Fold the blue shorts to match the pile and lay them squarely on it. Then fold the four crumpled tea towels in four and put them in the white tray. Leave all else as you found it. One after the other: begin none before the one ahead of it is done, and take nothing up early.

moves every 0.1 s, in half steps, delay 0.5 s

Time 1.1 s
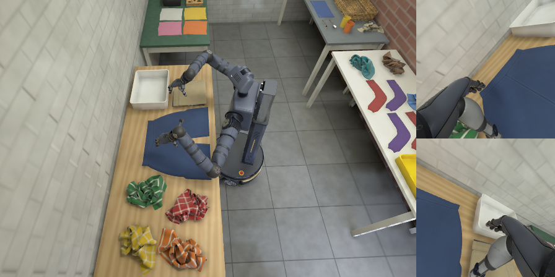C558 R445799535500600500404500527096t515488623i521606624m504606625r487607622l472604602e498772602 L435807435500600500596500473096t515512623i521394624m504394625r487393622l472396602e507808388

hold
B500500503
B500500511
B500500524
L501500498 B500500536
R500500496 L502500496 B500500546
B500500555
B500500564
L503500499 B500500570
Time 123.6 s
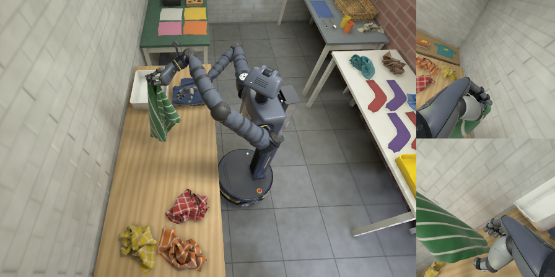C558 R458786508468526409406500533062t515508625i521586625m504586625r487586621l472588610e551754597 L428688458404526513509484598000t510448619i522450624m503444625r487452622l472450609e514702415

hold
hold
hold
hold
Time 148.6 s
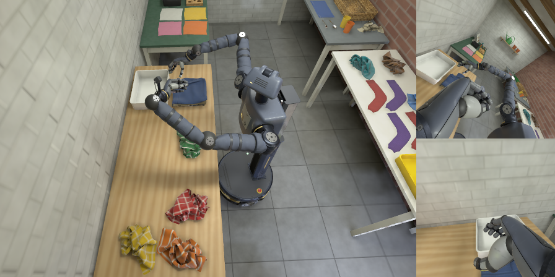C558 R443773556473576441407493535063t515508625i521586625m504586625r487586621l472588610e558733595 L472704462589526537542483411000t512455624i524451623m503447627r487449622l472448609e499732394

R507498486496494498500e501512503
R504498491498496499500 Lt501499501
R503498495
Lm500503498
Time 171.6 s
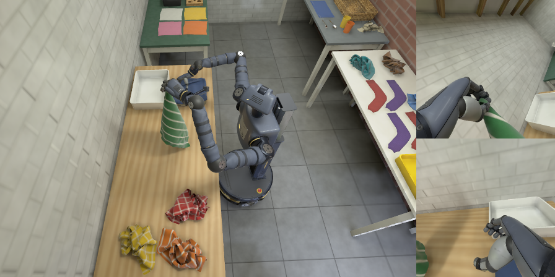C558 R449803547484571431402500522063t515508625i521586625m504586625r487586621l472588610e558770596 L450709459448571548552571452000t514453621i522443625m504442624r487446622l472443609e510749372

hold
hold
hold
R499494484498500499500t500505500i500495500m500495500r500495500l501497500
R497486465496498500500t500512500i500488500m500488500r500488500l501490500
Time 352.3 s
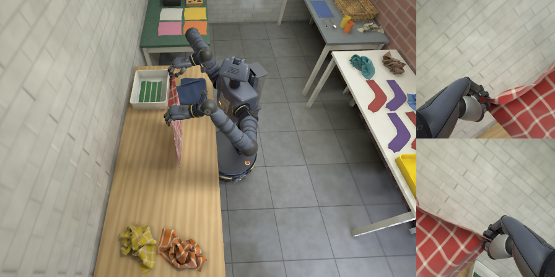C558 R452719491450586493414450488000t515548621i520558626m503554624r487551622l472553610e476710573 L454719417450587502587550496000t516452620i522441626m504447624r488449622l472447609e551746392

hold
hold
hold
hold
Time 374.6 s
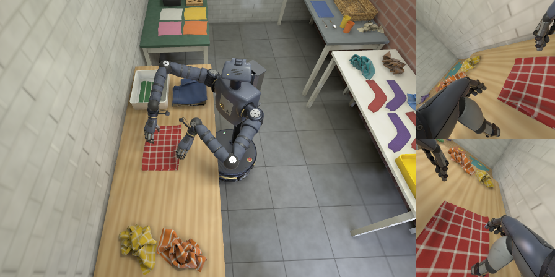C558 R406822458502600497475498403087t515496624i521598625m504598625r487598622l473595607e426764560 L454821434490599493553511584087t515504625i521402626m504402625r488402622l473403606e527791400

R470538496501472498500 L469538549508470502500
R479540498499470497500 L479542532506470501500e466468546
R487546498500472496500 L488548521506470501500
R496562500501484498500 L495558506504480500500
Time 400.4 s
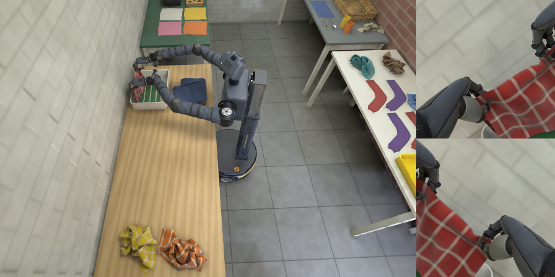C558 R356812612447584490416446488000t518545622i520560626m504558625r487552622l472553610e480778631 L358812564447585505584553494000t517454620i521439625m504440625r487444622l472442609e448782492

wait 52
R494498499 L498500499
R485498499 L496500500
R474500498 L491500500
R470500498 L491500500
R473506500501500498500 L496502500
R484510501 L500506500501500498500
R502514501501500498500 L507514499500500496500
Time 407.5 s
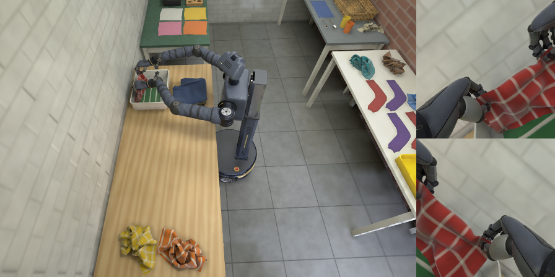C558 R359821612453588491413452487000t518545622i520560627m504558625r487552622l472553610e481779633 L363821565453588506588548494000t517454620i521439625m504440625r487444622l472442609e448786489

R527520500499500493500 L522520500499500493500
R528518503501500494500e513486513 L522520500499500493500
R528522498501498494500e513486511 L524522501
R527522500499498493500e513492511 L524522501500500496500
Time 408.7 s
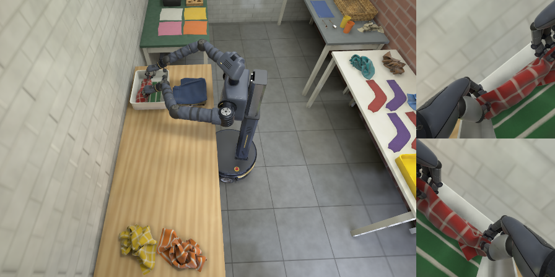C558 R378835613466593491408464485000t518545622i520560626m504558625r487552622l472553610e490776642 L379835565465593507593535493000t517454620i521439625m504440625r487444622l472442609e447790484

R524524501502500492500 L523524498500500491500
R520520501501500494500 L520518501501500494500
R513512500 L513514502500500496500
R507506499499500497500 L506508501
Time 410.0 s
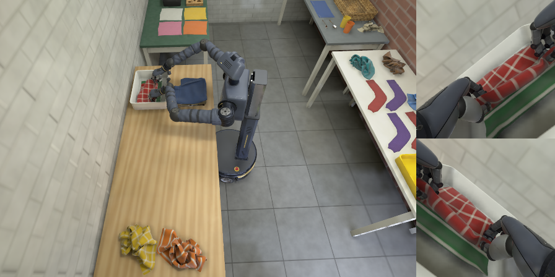C558 R388845614476597490404475485000t518545622i520560626m504558625r487552622l472553610e494778646 L389845566475597507597525493000t517454620i521439625m504440625r487444622l472442609e447794483

hold
L500500500
hold
hold
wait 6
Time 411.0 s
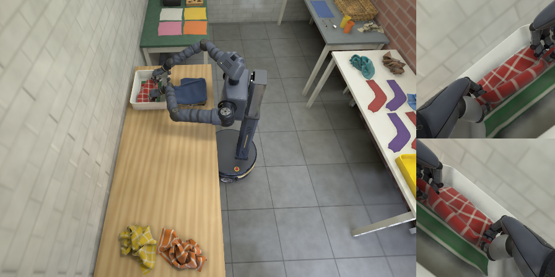C558 R388845614476597490404475485000t518545622i520560626m504558625r487552622l472553610e494778646 L389845566475597507597525493000t517454620i521439625m504440625r487444622l472442609e447794483

hold
R504500500 L503500499501500498500
R509500500501500498500 L505500498
R513500502500498496500 L507500499500502496500
R515500501501498494500 L511500501501502494500
R518500500501500494500 L511500501501502494500
R518498500501500494500 L512500499501502494500
R513500500 L508500497501500494500
R509500500499500497500 L505500498500500496500
R506500501499500497500
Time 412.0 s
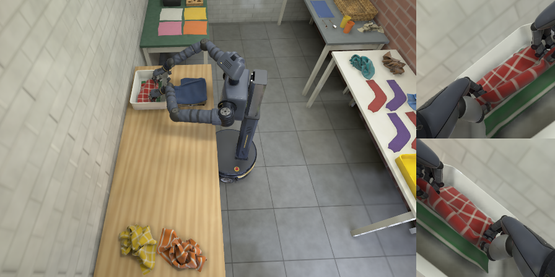C558 R390845614479597490404477484000t518545622i520560626m504558625r487552622l472553610e495778647 L390845566478597507597523492000t517454621i521439625m504440625r487444622l472442609e447794482

L500500500
hold
hold
R507500499500500496500 L502500501500500496500
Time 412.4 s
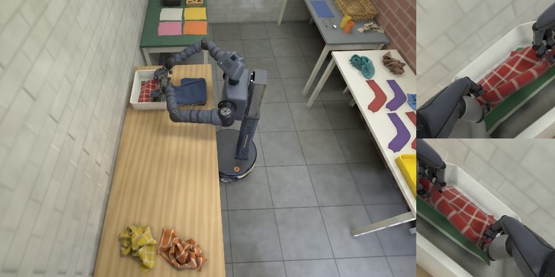C558 R393846614482598491403481483000t518545622i520560626m504558625r487552622l472553610e496777648 L393845566482598508598518491000t517454621i521439625m504440625r487444622l472442609e447794481

R513500500500500491500 L502500501500500491500
R518498500500500491500 L503500499500500491500
R516500499500500491500 L503498499501500494500
R510500498 L501500498500500496500
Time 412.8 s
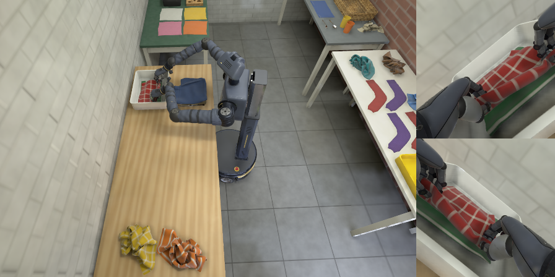C558 R394845614483598491403481483000t518545622i520560626m504558625r487552622l472553610e497777648 L393845566482598508598518491000t517454621i521439625m504440625r487444622l472442609e447794481

R503498499 L498500499
hold
hold
hold
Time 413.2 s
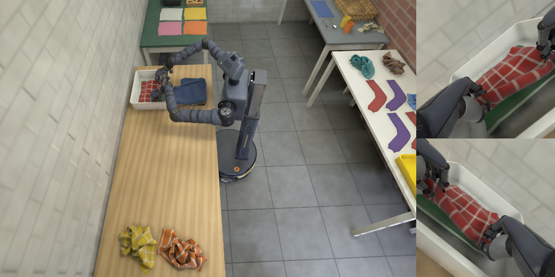C558 R397846614489599491402488483000t518545622i520560626m504557625r487552622l472553610e498776648 L393845566488599508599513491000t517454621i521439625m504440625r487444622l472442609e447794482

hold
R502500501t500517492i500482493m500494497r500501500l500501500e499490497 L503500499t501487494i500513496m500506498r500499500l500499500
Rt499505497i501491496m500499498r500505500l500506500e501490498 L504500500t499498499i500506498m500501499r500496500l500496500
R504500500t497490502i501501499m500505500r500511500l500511500 L507500499t498512503i500499500m500497500r500492500l500493500
R506500501501500498500t497489502m500503500r500507500l501506499 L509500500t498515503i500497500m500496500l500493500
Rt497480502i501510499m500511500r500512500l501510500 L509500500t498525503i500487500m500487500r501492499l500491500
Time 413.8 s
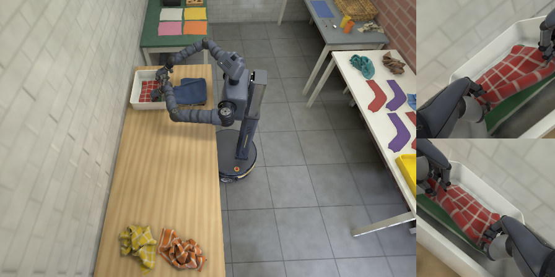C558 R397845614490599491402488483000t518545622i520560626m504557625r487552622l472553610e498776648 L393845566489599508599512491000t517454621i521439625m504440625r487444622l472442609e447794482

R504500500t499479501i500514499m500513500r500510500l500514500 L509500500501500498500t499518502m500488501r500491499l500490500
Rt500487500i500511500m500511500r500510500 L509498500m500492500r500490500l500490500
R503498499t500495500r500506500 L509498500t500503500
R503496499m500501500 L509496500
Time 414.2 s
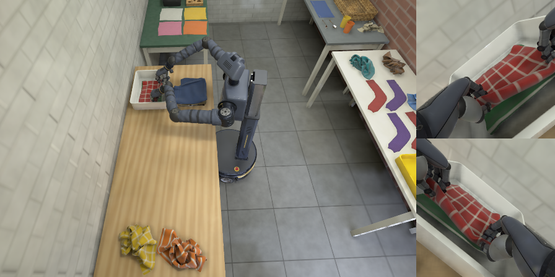C558 R398846614490599491402488483007t517539623i521561626m504560625r487559622l472561610e498775648 L394846566489599508599512491005t516459622i521440625m504439624r487439622l472437609e447795482

R504494500t500501500i500499500r500502500 L509496500e499490497
L507494499
hold
L503498499
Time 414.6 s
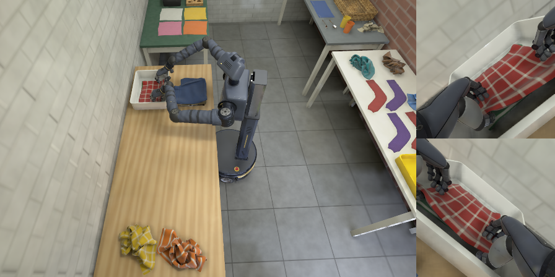C558 R399845614490599491402489483039t515520624i521574625m504573625r487572622l472575609e498775649 L396845566490599509599511491038t515480625i521427625m504427625r487427622l472425610e447795481

R500500500
hold
R500498500
hold
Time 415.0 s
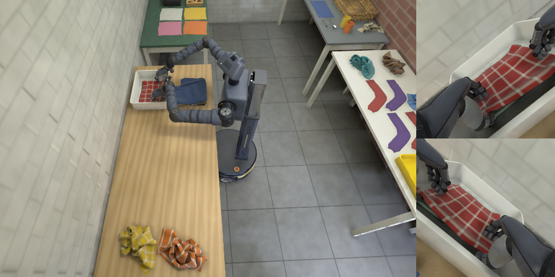C558 R399845614490599491402489483037t515521624i521573625m504573625r487574622l472576609e499774649 L398845566490599509599511491038t515480624i521427625m504427625r487426622l472424610e447793481

hold
hold
R502498501
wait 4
R502488501 L504488500
R502474501t500497500i500502500m500502500r500502500l500502500 L509474500t500502500i500498500m500498500r500498500l501498500
R502458501 L510458498
R502446501 L509448496499500502500
R497442501 L507442495
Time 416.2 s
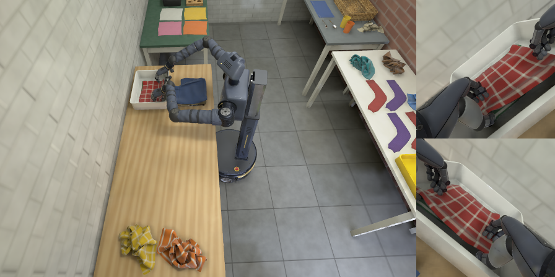C558 R399844614491599491402489483037t515521624i521573625m504573625r487574622l472576609e499774649 L398844566490599508599511491038t515480624i521427625m504427625r487426622l472424610e447793481

R495442502 L501442494
R491442504501498498500 L496442494499502497500e497466496
R488442505e496490496 L494442495e499464497
R486442506e494478490 L492442494501500498500e496468498
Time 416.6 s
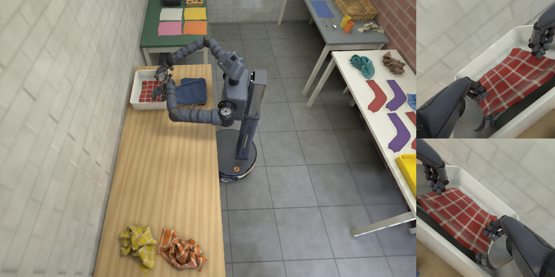C558 R399836615490599491402489483042t515519624i521575625m504575625r487576622l472577609e501771650 L400837566489599508599512491041t515481624i521425625m504425625r487425622l473422610e446790480

R486446506 L490446493e500474500
R487454504 L488456492e501476498
R489468504 L489470495
R492484503 L492484498
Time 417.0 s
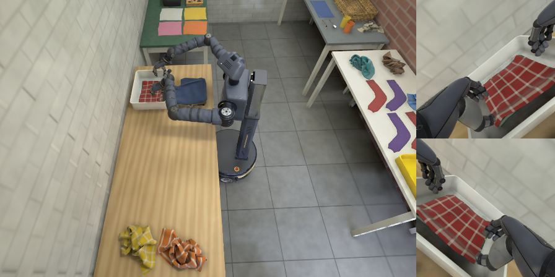C558 R397822616491599491402490482042t515518624i521575625m504575625r487576622l472577609e501768649 L399823565490599508599511490041t515481624i521425625m504425625r487424622l473422610e446783479

hold
hold
hold
hold
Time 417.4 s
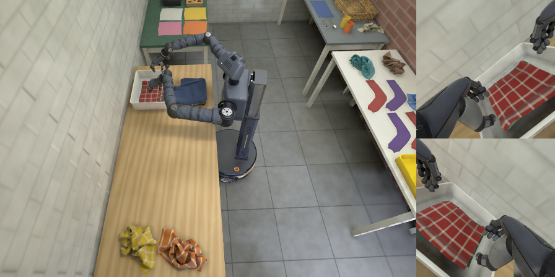C558 R395814617491599491402490482042t515518624i521575625m504575625r487576622l472577609e500765647 L397815563490599508599511491041t515481624i521425625m504425625r487424622l473422610e446778478

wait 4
B500500501
B500500505
B500500510
R501500498 B500500517
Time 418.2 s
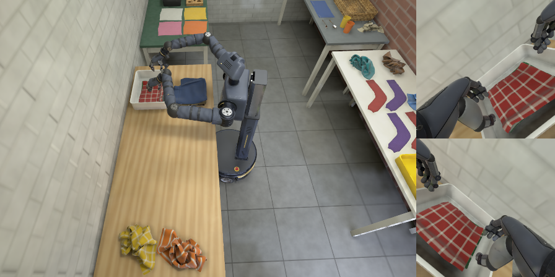C558 R395814617491599491402490482042t515518624i521575625m504575625r487576622l472577609e499765647 L397814563490599508599510491041t515481624i521425625m504425625r487424622l473422610e446778478

B500500523
R499500497 L500500496 B500500528
B500500533
R499500497 B500500538
B500500543
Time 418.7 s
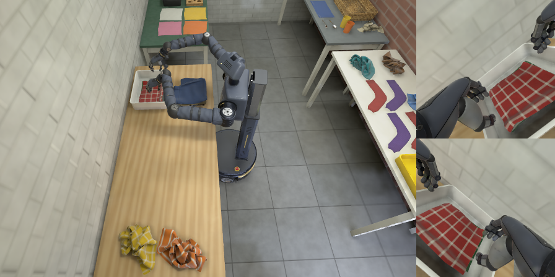C558 R391814611491599491403490479042t515518624i521575625m504575625r487576622l472577609e496765646 L395814558490599508599510494041t515481624i521425625m504425625r487424622l473422610e447778475

B500500548
B500500553
L501498498 B500500557
B500500561
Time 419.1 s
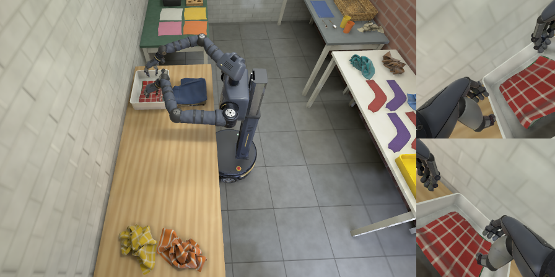C558 R383814594492599490406490469042t515518624i521575625m504575625r487576622l472577609e484765639 L393814541489599507599511505041t515481624i521425625m504425625r487424622l473422610e452778465

R501498498 B500500565
L501500498 B500500569
B500500572
R501500498 B500500576
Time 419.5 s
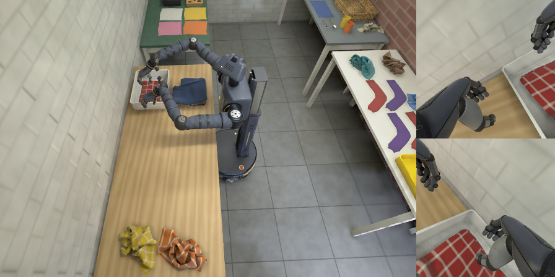C558 R375814569494599489411490456042t515518624i521575625m504575625r487576622l472577609e467765627 L392814518488599505598510518041t515481624i521425625m504425625r487424622l473422610e462778450

R501500498 B500500578
B500500581
B500500582
B500500584
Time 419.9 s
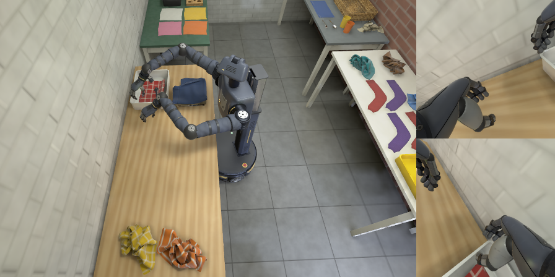C558 R369814527497599488423490437042t515518624i521575625m504575625r487576622l472577609e448765607 L397814481487599503591510540041t515481624i521425625m504425625r487424622l473422610e479778433

R501498498 B500500586
B500500587
B500500588
L503498499 B500500588
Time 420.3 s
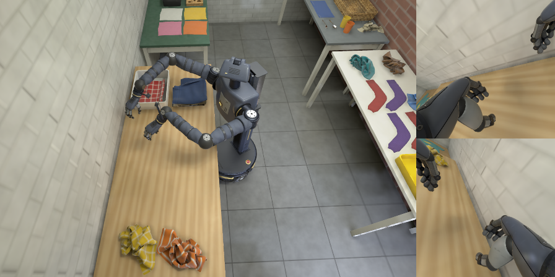C558 R372814488499599488438490422042t515518624i521575625m504575625r487576622l472577609e431765580 L410814449487599500580510558041t515481624i521425625m504425625r487424622l473422610e503778418

B500500588
B500500587
B500500586
B500500585
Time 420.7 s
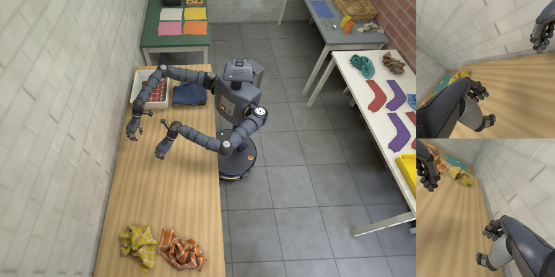C558 R387814442502599488460490409042t515518624i521575625m504575625r487576622l472577609e420765546 L433814414488599497563510577041t515481624i521425625m504425625r487424622l473422610e531778408

B500500583
B500500581
B500500579
L499500502 B500500576
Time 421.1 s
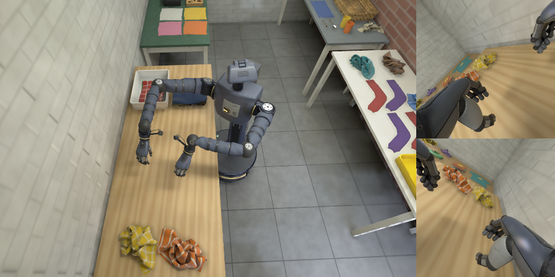C558 R418814397506599489488490401042t515518624i521575625m504575625r487576622l472577609e419765511 L470814384489599493538510592041t515481624i521425625m504425625r487424622l473422610e562778406

B500500573
R499500502 B500500570
B500500566
B500500562
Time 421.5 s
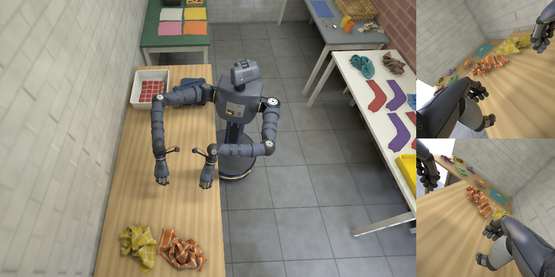C558 R447814372508599491509490401042t515518624i521575625m504575625r487576622l472577609e426765479 L501814370491599491518510598041t515481624i521425625m504425625r487424622l473422610e590778411

B500500558
R499498502 B500500554
B500500549
R497498501 B500500544
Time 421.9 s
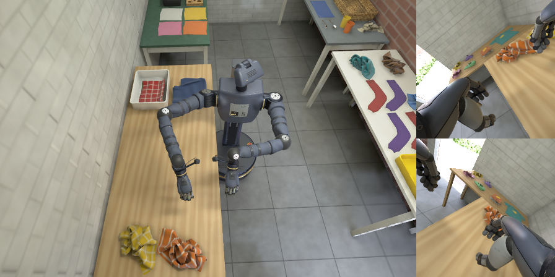C558 R481814353510599492530490405042t515518624i521575625m504575625r487576622l472577609e438765453 L534814362493599489497510599041t515481624i521425625m504425625r487424622l473422610e613778422

R497500501 L497500501 B500500539
B500500534
B500500529
B500500523
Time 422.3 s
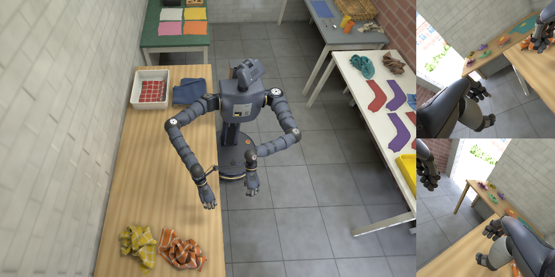C558 R513814343511599494546490412042t515518624i521575625m504575625r487576622l472577609e451765435 L564814361495599488479510597041t515481624i521425625m504425625r487424622l473422610e628778432

R497500501 B500500518
L496498498 B500500512
R497500501 B500500507
B503500498
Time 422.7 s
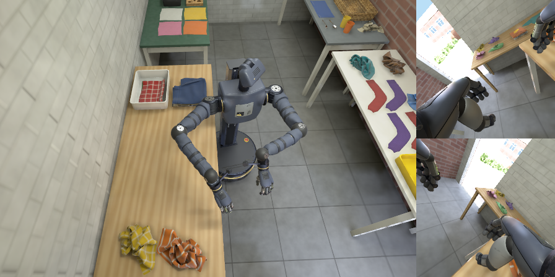C558 R531814339511599495555490417042t515518624i521575625m504575625r487576622l472577609e461765425 L579814363496599488470510595041t515481624i521425625m504425625r487424622l473422610e637778441

B511500487
B523500472
R496504494 L498504495503500499500 B535499457
R495506493 B545498444
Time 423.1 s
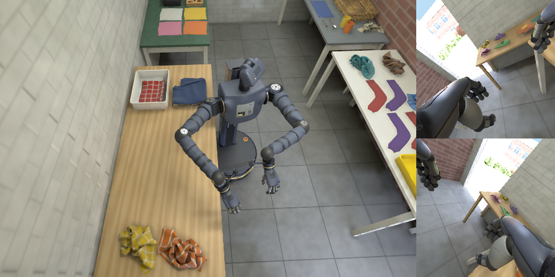C558 R536814339511599496557490419042t515518624i521575625m504575625r487576622l472577609e464765421 L584814363496599488467510594041t515481624i521425625m504425625r487424622l473422610e640778444

R493504496503502499500 L496504496 B553497435
L496500500 B558496430
R500500500500500500500 L497500501 B561496427
R500500500 B562496427
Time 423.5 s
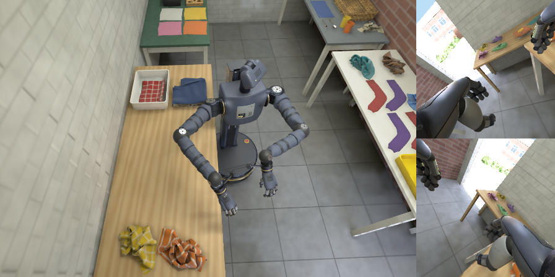C558 R525814333511599494551489415042t515518624i521575625m504575625r487576622l472577609e459765419 L574813354495599488474510596041t515481624i521425625m504425625r487424622l473422610e636778429

B560496429
B555496434
B548497443
B538498455
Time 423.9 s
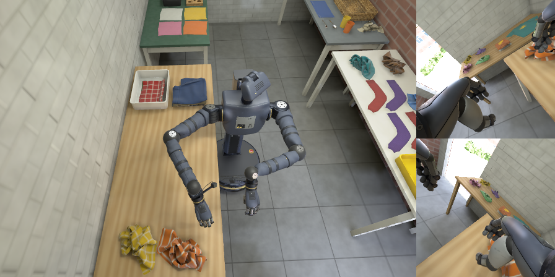C558 R490814319510599493532490406042t515518624i521575625m504575625r487576622l472577609e444765417 L543814329493599490494510599041t515481624i521425625m504425625r487424622l473422610e619778391

R505496503 B527499468
L505496503 B516499482
L507496504499500502500
R506496501
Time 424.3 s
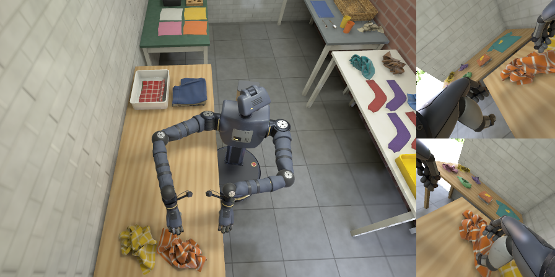C558 R452815311508599491511490401042t515518624i521575625m504575625r487576622l472577609e430765418 L505814310492599492515509598041t515481624i521425625m504425625r487424622l473422610e596778357

hold
R500498500
L499502497
hold
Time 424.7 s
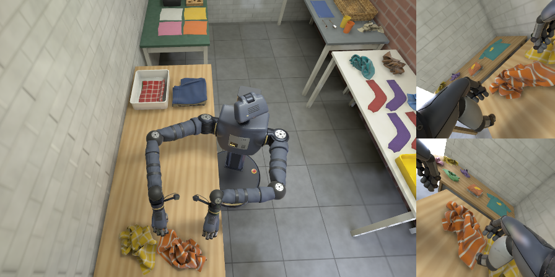C558 R444815311508599491506490401042t515518624i521575625m504575625r487576622l472577609e425765418 L497814307491599492520510598041t515481624i521425625m504425625r487424622l473422610e587778347

hold
hold
R511500496497502501500t500492500i500508500m500508500r500508500l501508500 L511498501t500505500i500495500m500494500r500495500l500495500
R521500490496504500500t500484500i500516500m500516500r500515500l501515499 L520498501
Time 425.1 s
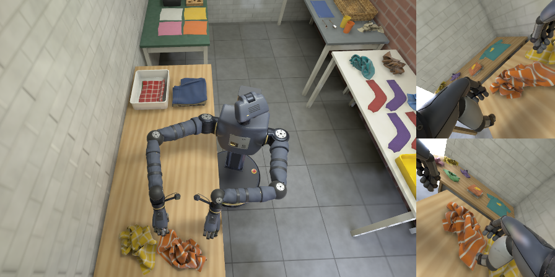C558 R444814311508599491507490401042t515518624i521575625m504575625r487576622l472577609e425765418 L498814307491599492520510598041t515481624i521425625m504425625r487424622l473422610e588778347

R537502485495506502500t500477500i500523500m500521500r500520501l500519496 L532496503501500498500t500505500
R546502480492508503500t500481500i500519500m500519500r500519500l500513496 L543494504499502497500
R549504478489508504500l500509496 L549492504499502497500
R546506478489510504500e519480480 L549494504
